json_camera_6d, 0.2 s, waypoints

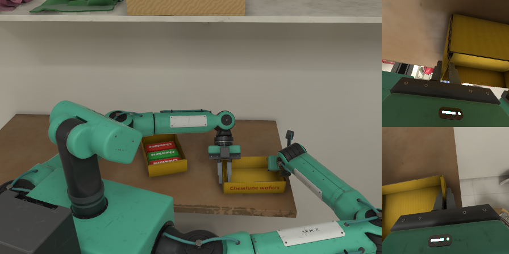R 319 151 1356, 1 28 96, 100 -2 0, 7. L 119 187 1299, 1 99 -14, 100 -1 -2, 19. Base. Camera 853, -2 -86 -51
{"right": {"position": [0.319, 0.151, 1.356], "rotation": [-0.013, -0.961, 0.278, 1.000, -0.015, -0.005], "gripper": 0.007}, "left": {"position": [0.119, 0.187, 1.299], "rotation": [0.022, 0.137, 0.990, 1.000, -0.015, -0.020], "gripper": 0.019}, "base": [0.000, 0.000, 0.000]}

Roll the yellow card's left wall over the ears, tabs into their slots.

{"right": {"position": [0.322, 0.165, 1.367], "rotation": [0.000, -0.976, 0.220, 1.000, -0.005, -0.018], "gripper": 0.008}, "left": {"position": [0.115, 0.189, 1.300], "rotation": [0.018, 0.156, 0.988, 1.000, -0.010, -0.017], "gripper": 0.013}, "base": [0.000, 0.000, -0.001]}
